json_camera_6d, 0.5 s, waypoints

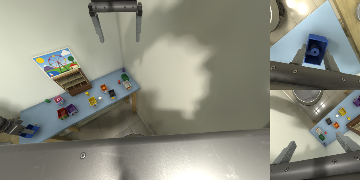R -52 -179 305, 0 55 84, -100 5 -3, 110. L -671 255 564, 0 55 83, -96 -23 15, 45. Base. Camera 670, 0 -55 -84
{"right": {"position": [-0.052, -0.179, 0.305], "rotation": [0.057, 0.834, -0.549, -0.998, 0.047, -0.031], "gripper": 0.110}, "left": {"position": [-0.671, 0.255, 0.564], "rotation": [-0.271, 0.800, -0.535, -0.962, -0.228, 0.147], "gripper": 0.045}, "base": [0.000, 0.000, 0.000]}

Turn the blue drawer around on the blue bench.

{"right": {"position": [-0.051, -0.178, 0.305], "rotation": [0.057, 0.834, -0.549, -0.998, 0.047, -0.032], "gripper": 0.110}, "left": {"position": [-0.659, 0.246, 0.570], "rotation": [-0.793, 0.505, -0.341, -0.610, -0.663, 0.434], "gripper": 0.041}, "base": [0.000, 0.000, 0.000]}
